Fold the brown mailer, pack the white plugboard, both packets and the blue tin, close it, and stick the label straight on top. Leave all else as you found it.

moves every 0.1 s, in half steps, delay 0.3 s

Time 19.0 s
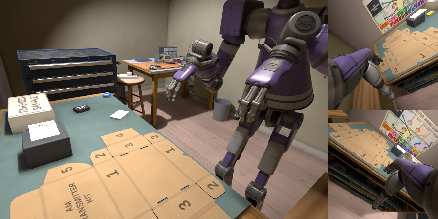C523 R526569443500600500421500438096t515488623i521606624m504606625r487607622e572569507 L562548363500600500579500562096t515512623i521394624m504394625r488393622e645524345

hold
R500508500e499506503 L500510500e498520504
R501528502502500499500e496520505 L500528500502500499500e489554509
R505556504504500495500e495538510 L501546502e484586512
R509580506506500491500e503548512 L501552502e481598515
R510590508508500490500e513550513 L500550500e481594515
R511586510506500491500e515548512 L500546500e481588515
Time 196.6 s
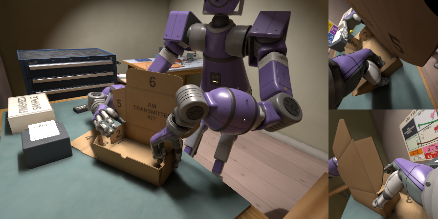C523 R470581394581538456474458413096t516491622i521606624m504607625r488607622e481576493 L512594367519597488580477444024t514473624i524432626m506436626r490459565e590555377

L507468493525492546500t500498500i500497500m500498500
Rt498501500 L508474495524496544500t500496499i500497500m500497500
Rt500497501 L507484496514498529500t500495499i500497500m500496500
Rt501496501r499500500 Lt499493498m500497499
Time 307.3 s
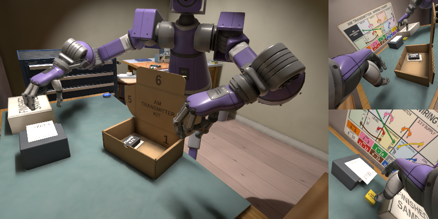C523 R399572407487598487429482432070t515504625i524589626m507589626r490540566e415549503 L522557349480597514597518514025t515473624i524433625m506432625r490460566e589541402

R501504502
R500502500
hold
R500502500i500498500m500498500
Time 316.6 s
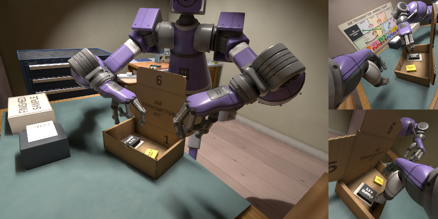C523 R471572393516598493592483466075t515502624i524592625m507592625r490540566e430557468 L522557349480597515597518514025t515473624i524433625m506432625r490460566e589541402

R430500602501528502500
R449502606500530500500
R466502603502530499500
R475502599502530499500e499478636
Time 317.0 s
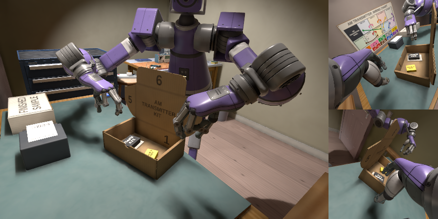C523 R455571409515598492587483453075t515502624i524592625m507592625r490540566e421556485 L522557349480597515597518514025t515473624i524433625m506432625r490460566e589541402

R479504594502530499500e522496624
R481506593502528499500e543514615
R481506597502530499500e564530611
R477506609502534499500e594542613
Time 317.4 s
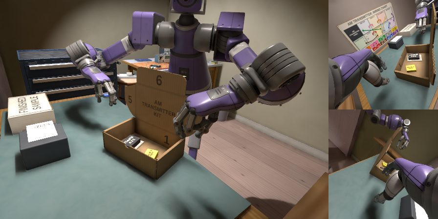C523 R447571432513598487573482434075t515502624i524592625m507592625r490540566e418551521 L522557349480597515597518514025t515473624i524433625m506432625r490460566e589541402

R472508627503540501500e623544618
R470508638503542501500
R471508637503542501500
R472508634502542499500
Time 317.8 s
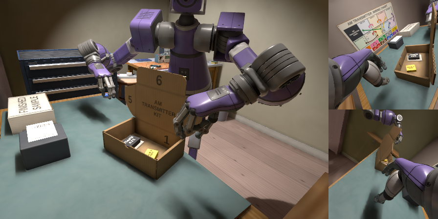C523 R443572451511598485558481420075t515502624i524592625m507592625r490540566e430556539 L522557349480597515597518514025t515473624i524433625m506432625r490460566e589541402

R471512630502540499500
R469518622503534498500
R466522614503530498500
R461530606502524499500
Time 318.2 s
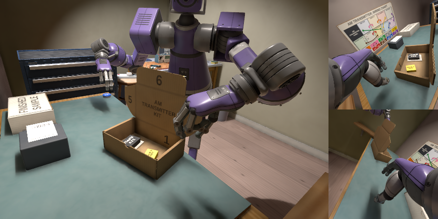C523 R436573481504598482529482406075t515502624i524592625m507592625r490540566e467560562 L522557349480597515597518514025t515473624i524433625m506432625r490460566e589541402

R459536595502520499500
R456540590502516499500
R462534574502512499500e513502499
R478522543
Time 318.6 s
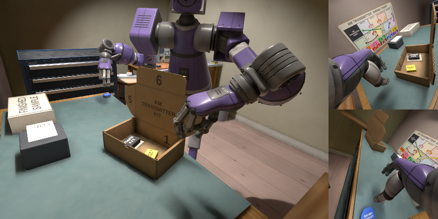C523 R428578503502598482511482402075t515502624i524592625m507592625r490540566e483557566 L522557349480597515597518514025t515473624i524433625m506432625r490460566e589541402

hold
R500502500
hold
hold
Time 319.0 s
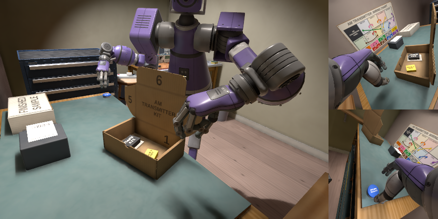C523 R423582513501598482506482402075t515502624i524592625m507592625r490540566e485558566 L522557349480597514597518514025t515473624i524433625m506432625r490460566e589541402

R501522502t500502500i500499500m500499500
R502542503t500506500i500495500m500495500
R502546503
R503538501t500506500i500495500m500495500
